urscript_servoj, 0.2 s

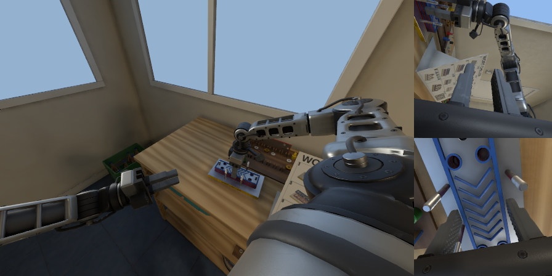R joints 53 86 -81 105 -100 65 2, 332 -445 835, -1 0 -100, -31 95 0, 62. L joints 91 7 -132 85 -129 -51 120, 360 -157 1000, -31 -95 0, -4 1 100, 25. Torso joints 440. Base. Camera 105 -58 1328, 60 -54 -59, -67 -75 0
servoj([0.9337, 1.5000, -1.4113, 1.8241, -1.7387, 1.1273, 0.0412]) # right
rq_move(111) # right
servoj([1.5952, 0.1290, -2.2958, 1.4788, -2.2528, -0.8944, 2.0988]) # left
rq_move(198) # left
set_torso([0.440])
set_base([0.000, 0.000, 0.0000])

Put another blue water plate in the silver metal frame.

servoj([0.9421, 1.5086, -1.4023, 1.8325, -1.7278, 1.1449, 0.0366]) # right
rq_move(97) # right
servoj([1.5693, 0.1501, -2.2559, 1.4783, -2.3061, -0.8718, 1.8794]) # left
set_base([0.000, 0.000, 0.0003])
